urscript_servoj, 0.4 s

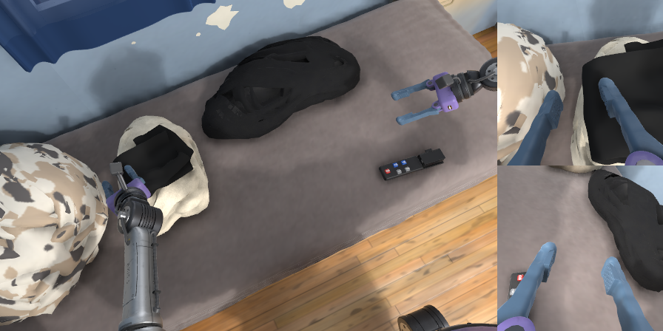R joints 47 38 -36 63 -80 66 -67, 649 -269 183, 35 74 -57, 91 -42 0, 60. L joints 71 40 -87 50 34 -28 -119, 780 461 182, 82 22 -53, 25 -97 0, 49. Torso joints 144. Camera 331 257 953, 40 -12 -91, -41 -91 -6
servoj([0.8248, 0.6603, -0.6340, 1.0970, -1.4036, 1.1505, -1.1668]) # right
rq_move(101) # right
servoj([1.2468, 0.6920, -1.5126, 0.8770, 0.5950, -0.4973, -2.0811]) # left
rq_move(131) # left
set_torso([0.144])

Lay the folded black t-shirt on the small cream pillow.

servoj([1.3369, 0.8237, -1.4850, 1.2110, 0.5879, -0.7320, -2.0440]) # left
rq_move(86) # left
